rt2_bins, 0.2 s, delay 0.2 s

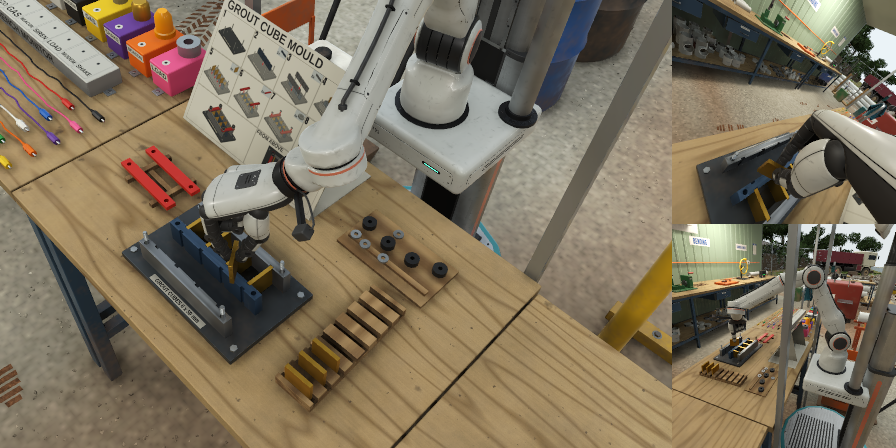R 689 49 137, 5 -5 -100, 55 -83 7, 0, tips 22 54 176, 24 77 178, 9 64 89, -14 61 80, -31 59 72. Base. Camera 1090 584 1011, -50 -40 -77, -69 72 7

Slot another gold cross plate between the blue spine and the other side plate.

0 136 90 128 129 128 84 255 128 128 128 128 128 128 128 128 128 128 128 128 128 128 128 128 128 128
